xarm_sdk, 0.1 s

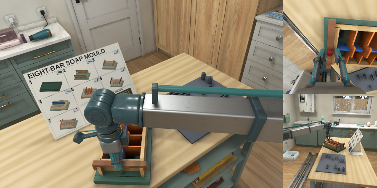R 737 -563 107, 0 0 -100, -49 -87 0, 29. Base. Camera 810 -191 657, -35 -70 -63, -85 52 -10
arm.set_servo_cartesian([736.6, -563.3, 106.7, -179.8, -0.1, -29.3])
arm.set_gripper_position(259)
base.move(0.0, 0.0, 0.0)

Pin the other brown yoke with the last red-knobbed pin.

arm.set_servo_cartesian([736.7, -563.3, 135.8, -179.8, -0.1, -29.3])
arm.set_gripper_position(614)
base.move(-0.1, 0.0, 0.0)
